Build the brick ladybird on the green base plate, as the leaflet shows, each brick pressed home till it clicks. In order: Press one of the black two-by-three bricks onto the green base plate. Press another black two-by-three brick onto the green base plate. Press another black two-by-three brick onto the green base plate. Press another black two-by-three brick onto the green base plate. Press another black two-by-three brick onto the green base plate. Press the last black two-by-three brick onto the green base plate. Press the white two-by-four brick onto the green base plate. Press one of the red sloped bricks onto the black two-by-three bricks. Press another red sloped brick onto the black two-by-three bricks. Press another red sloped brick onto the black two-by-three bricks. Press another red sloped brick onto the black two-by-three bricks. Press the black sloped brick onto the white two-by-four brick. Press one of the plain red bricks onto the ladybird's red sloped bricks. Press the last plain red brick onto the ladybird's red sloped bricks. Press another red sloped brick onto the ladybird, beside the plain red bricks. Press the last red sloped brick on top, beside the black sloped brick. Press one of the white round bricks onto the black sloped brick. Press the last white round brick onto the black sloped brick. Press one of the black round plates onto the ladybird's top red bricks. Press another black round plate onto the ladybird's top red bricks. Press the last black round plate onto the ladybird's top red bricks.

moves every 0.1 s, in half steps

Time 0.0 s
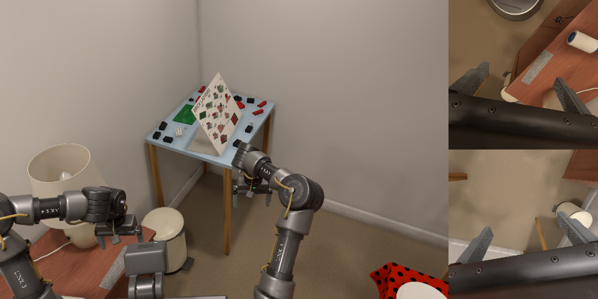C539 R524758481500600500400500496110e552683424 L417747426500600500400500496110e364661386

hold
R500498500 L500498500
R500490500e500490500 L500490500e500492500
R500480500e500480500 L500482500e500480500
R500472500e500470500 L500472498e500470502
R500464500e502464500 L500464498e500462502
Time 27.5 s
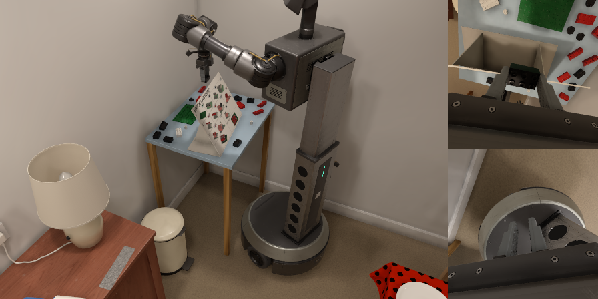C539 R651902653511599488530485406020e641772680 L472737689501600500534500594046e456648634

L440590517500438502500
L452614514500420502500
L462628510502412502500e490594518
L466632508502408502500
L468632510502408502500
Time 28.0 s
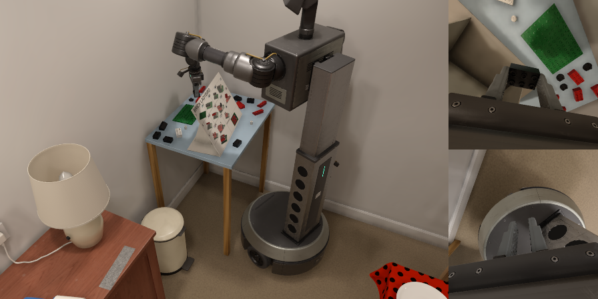C539 R651902653511599488530485406020e641772680 L458766693500600500466500594046e454669638

L468634510502406500500
L468632510500408500500
L470626510500414502500
L478608508500430502500
L486582504502450502500
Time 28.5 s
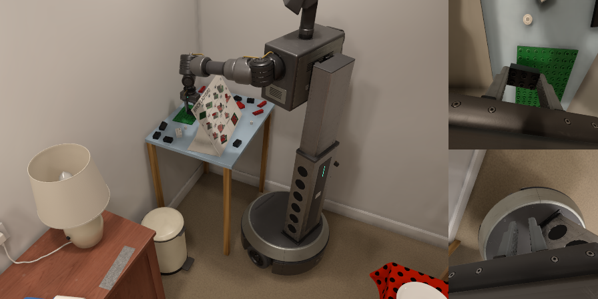C539 R651902653511599488530485406020e641772680 L449798695501600499411501545046e459697644

L494544504502474502500
L500518500
L502502500500498500500
L502500500
hold
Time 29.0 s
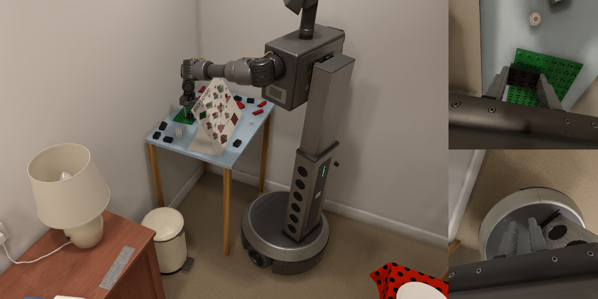C539 R651902653511599488530485406020e641772680 L449804695500600500406500534046e461702645

hold
L496508498
L492516496
L492516496
hold
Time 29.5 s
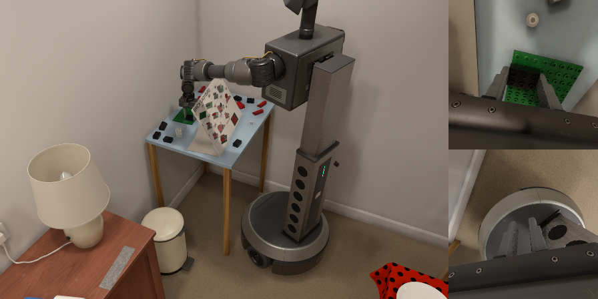C539 R651902653511599488530485406020e641772680 L447806695500600500406500534046e462703646

hold
hold
L502500496
L500502496
hold
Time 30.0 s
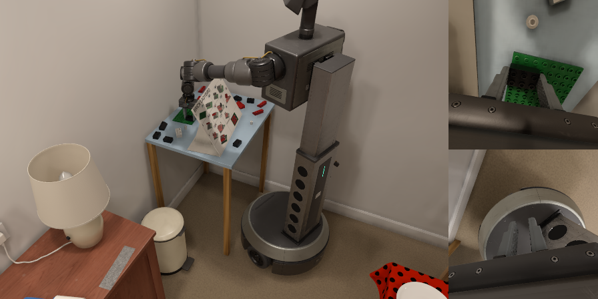C539 R651902653511599488530485406020e641772680 L447806694500600500406500534046e462704645

L500502500
L502504500
hold
L500504500
L500508500
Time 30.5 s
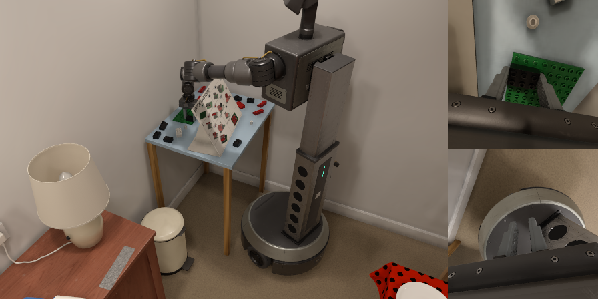C539 R651902653511599488530485406020e641772680 L447807694500600500406500534046e462704645

L500512500
L500518500
L500524500
L500530500
L500528500
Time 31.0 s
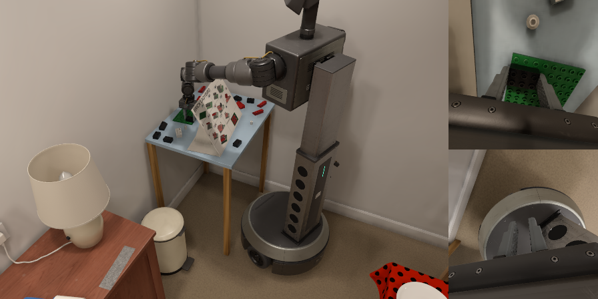C539 R651902653511599489530486406020e641772680 L447808694500600500406500534046e463705646

hold
hold
L500514498
L500502498500502500510
L500500500
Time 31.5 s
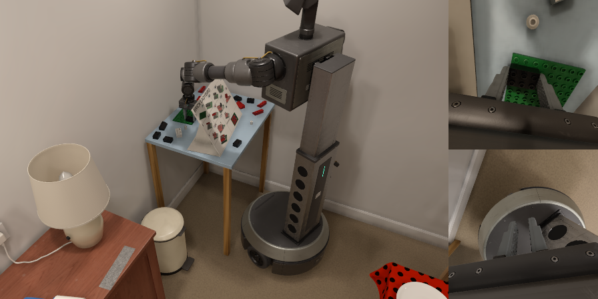C539 R651902653511599488530485406020e641773680 L447808694500600500406500534046e462705645

L500500500
hold
L500494500
L500478500e492478498
Re500498496 L500458498e482462490
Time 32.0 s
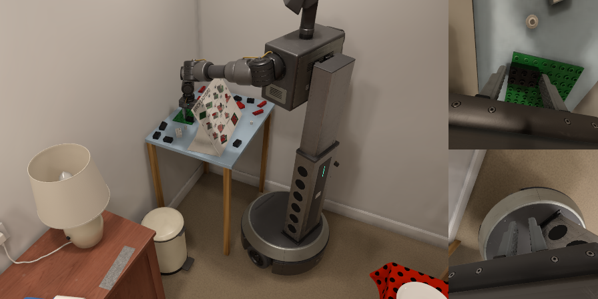C539 R651902653511599488530485406020e641772680 L447805695500600500406500535056e462703645

L506428494500510500500
L516406488500520498505
L522382484500530500500
L526370480500536500500
L526362478500540500500e476396462
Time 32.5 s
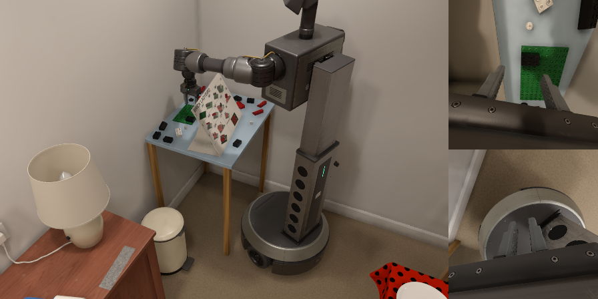C539 R651902653511599488530486406020e641772680 L452778691500600501416499554061e453685637

L526362478498542498500e486386470
L528362478498542498500e496382474
L532364478498540500500e502390472
L534374474498538500500e510388470
L540390468498538498500e512402468
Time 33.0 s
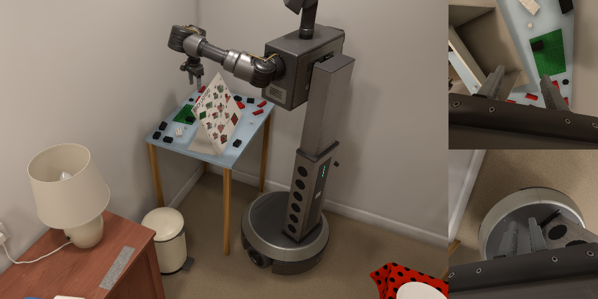C539 R651902653511599488530485406020e641772680 L460745685499600500440499580061e451657629

L558422453498538498500e508430464
L577450441498538500500e500456460
L593476427500538500500e498472462
L601492421500540498500e498482470
L601522421498542498500e496502492
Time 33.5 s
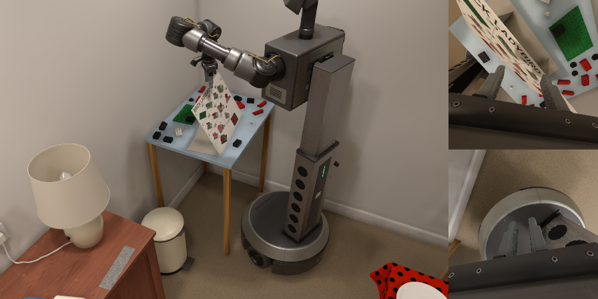C539 R651902653511599488530486406020e641772680 L481736668499600501471499596061e452645619

L599552425498544498500e496526518
L585584437498544498500e496554542
L571606447500544498500
L562618455500542498500
L558622455500540498500
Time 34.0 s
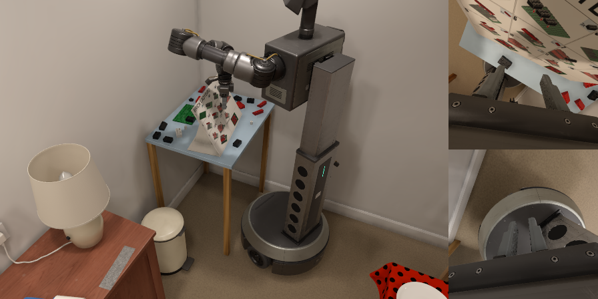C539 R651902653511599488530485406020e641772680 L500760653500600500509500600061e451660629

L556624457500540500500
L554624457500540500500e518638548
L554624459500540500500e528640536
Re498500498 L552620461500538500500e532640520
L546602466500532500500e530620506
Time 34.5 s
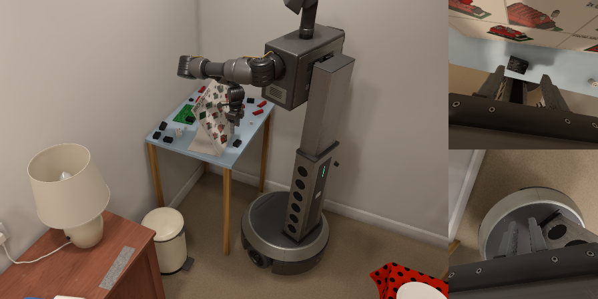C539 R651902653511599488530485406020e641772679 L514791643500600500542500591061e457696640

L534576474502524500500
L518542486502514500500
L506516494
hold
hold
hold
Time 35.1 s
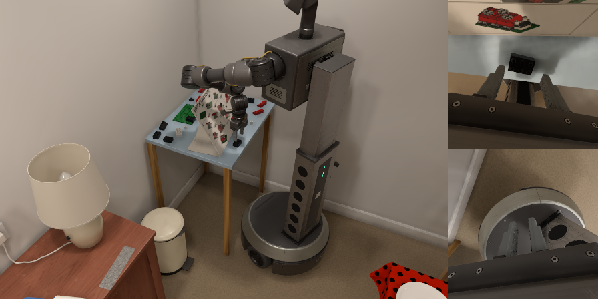C539 R651902653511599488530485406020e641772679 L517799640500600500550500587061e460708639

hold
L496528498500502500500
L492556496
L492556494500502500500
L496534498500502500475
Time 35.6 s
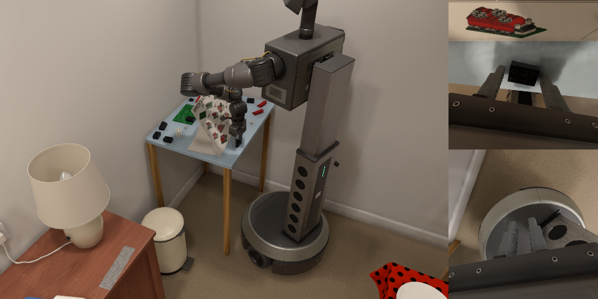C539 R651901653511599488530485406020e641772679 L516808639500600500551500586061e459715633

L500516500
hold
hold
hold
hold
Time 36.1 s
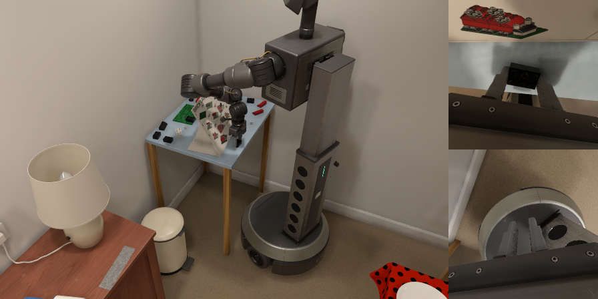C539 R651902653511599488530485406020e641772679 L516810639500600500551500586046e459716632

L500496500
L502484500
L500468502
L494448508
L484430516e488430532
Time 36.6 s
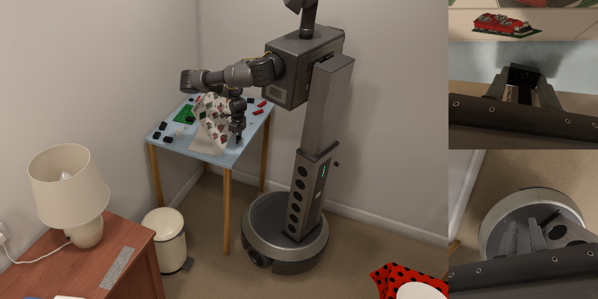C539 R651902653511599488530485406020e641772679 L516803640500600500551500586046e458712634

L470412532
L458400544
L449394553
L443390555
L443388559
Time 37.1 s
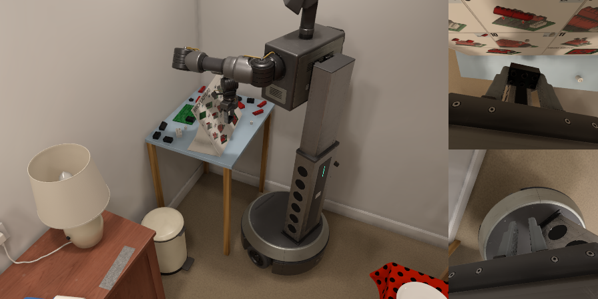C539 R651902653511599488530485406020e641772680 L503775653500600500551500586046e452684636

L443388559e490382468
L445390559e498390468
Re500500498 L443390561e502400466
L445394561e506412470
L445402557e516408478
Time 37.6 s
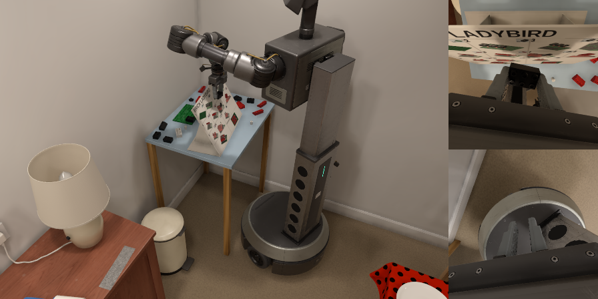C539 R651902653511599488530485406020e641772680 L489747668501600500551500586046e451656627

L441420559e522422492
L437436565500498502500
L437464567500494502500
L435486567500490500500
L437512565500482500500
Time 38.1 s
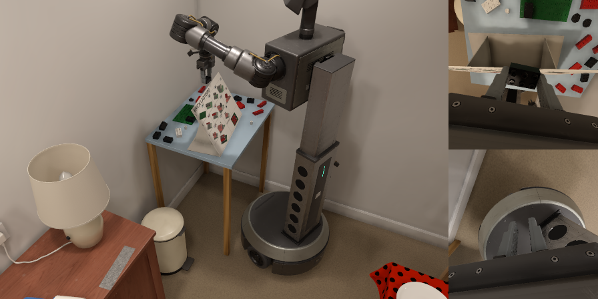C539 R651902653511599488530485406020e641772680 L473736684501600500547500588046e455645628

L439534561500470500500
L447572555500444502500
L454608546500420502500e500582548
L464630538502406502500
L468634534502400502500
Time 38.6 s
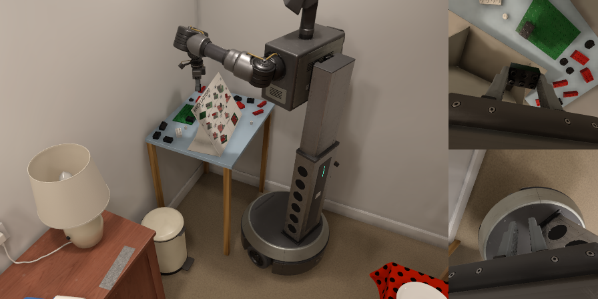C539 R651902653511599488530485406020e641772680 L462755696501600500497500600046e456661640

L470636530502396502500
L472634530500398502500
L472638530500396502500
L474632528500400502500
L478614524502416502500
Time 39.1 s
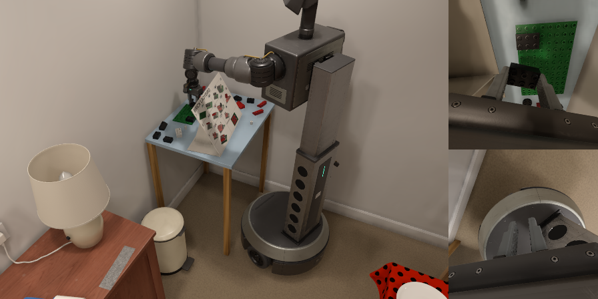C539 R651902653511599488530485406020e641772680 L454789704501600499420501560046e463691651

L484584516502438502500
L492550508502464502500
hold
hold
hold
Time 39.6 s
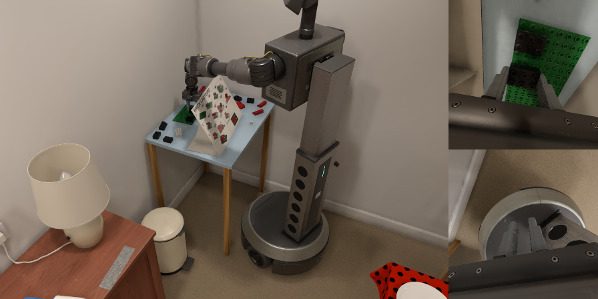C539 R651902653511599488530485406020e641772680 L452801706500600501406500534046e468702655

hold
L502516500498500500500
L502530500
L502532500
L500520500
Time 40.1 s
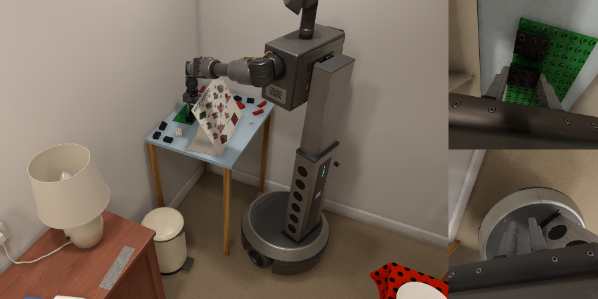C539 R651902653511599488530485406020e641772680 L452806706500600500406500534046e472705657

hold
hold
L500500500
hold
hold
